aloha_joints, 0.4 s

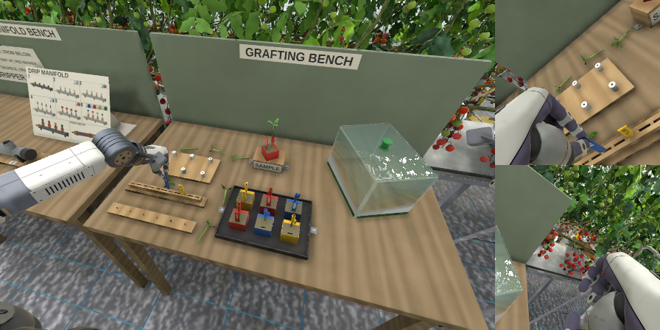R joints 65 72 -55 127 31 -89 74, 549 -376 344, 35 -19 -92, 81 -43 40, 16, tips 17 25 107, 17 69 108, 6 43 74, -10 40 66, -22 39 60. L joints 30 70 -41 102 53 -52 32, 549 412 120, 0 0 -100, -100 0 0, 0, tips 15 -40 124, 17 -53 126, 7 -44 66, -10 -41 60, -21 -40 54. Torso joints 771. Base. Head 15 45. Camera 129 21 665, 68 18 -71, 26 -97 0
[0.524, 1.227, -0.712, 1.781, 0.922, -0.903, 0.553, 0.00, 0.015, -0.040, 0.124, 0.017, -0.053, 0.126, 0.007, -0.044, 0.066, -0.010, -0.041, 0.060, -0.021, -0.040, 0.054, 1.129, 1.251, -0.964, 2.213, 0.538, -1.553, 1.294, 0.16, 0.017, 0.025, 0.107, 0.017, 0.069, 0.108, 0.006, 0.043, 0.074, -0.010, 0.040, 0.066, -0.022, 0.039, 0.060, 0.771, 0.000, 0.000, 0.000, 0.258, 0.784]

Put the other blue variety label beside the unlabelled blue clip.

[0.600, 1.207, -0.699, 1.853, 0.947, -1.063, 0.582, 0.00, 0.015, -0.045, 0.123, 0.018, -0.046, 0.124, 0.007, -0.044, 0.066, -0.011, -0.042, 0.059, -0.021, -0.040, 0.054, 1.128, 1.252, -0.964, 2.212, 0.538, -1.551, 1.294, 0.17, 0.017, 0.025, 0.107, 0.017, 0.068, 0.108, 0.006, 0.043, 0.074, -0.010, 0.040, 0.066, -0.021, 0.039, 0.060, 0.771, 0.000, 0.000, 0.000, 0.257, 0.784]
